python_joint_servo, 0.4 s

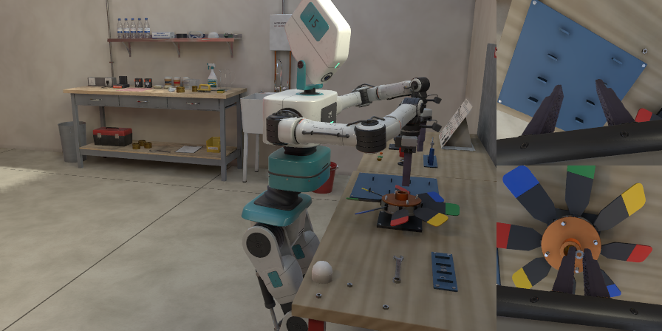R joints 91 16 -80 94 -88 100 73, 430 -20 152, 0 0 -100, 11 -99 0, 14. L joints 99 74 -84 105 -84 104 74, 409 400 185, 0 0 -100, 68 -74 0, 58. Torso joints 351. Base. Camera 615 -1723 651, -40 88 -26, 91 42 -1
right.servo_j([1.592, 0.273, -1.405, 1.644, -1.536, 1.743, 1.269])
right.gripper.move(0.014)
left.servo_j([1.731, 1.300, -1.458, 1.832, -1.459, 1.816, 1.290])
left.gripper.move(0.058)
torso.move(0.351)
base.move(0.000, 0.000, 0.000)

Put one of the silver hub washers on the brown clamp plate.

right.servo_j([1.581, 0.106, -1.444, 1.633, -1.550, 1.699, 1.423])
right.gripper.move(0.000)
left.servo_j([1.717, 1.305, -1.466, 1.841, -1.468, 1.796, 1.290])
torso.move(0.358)
